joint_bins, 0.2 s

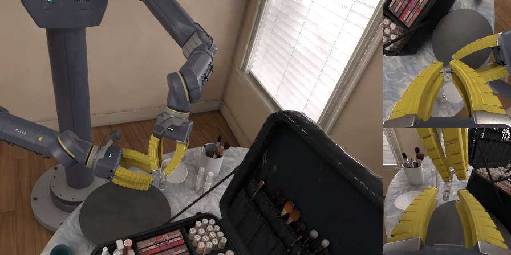R joints 35 17 -48 77 -102 27 -57, 715 48 861, 54 81 -24, 83 -55 0, 42. L joints 64 19 -63 73 -145 92 -32, 745 64 906, 23 -27 -93, -77 -64 -1, 12. Camera 1237 -258 1505, -63 50 -60, 52 84 16

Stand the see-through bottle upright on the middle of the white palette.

133 117 128 111 138 127 113 96 128 128 128 128 128 128 128 0
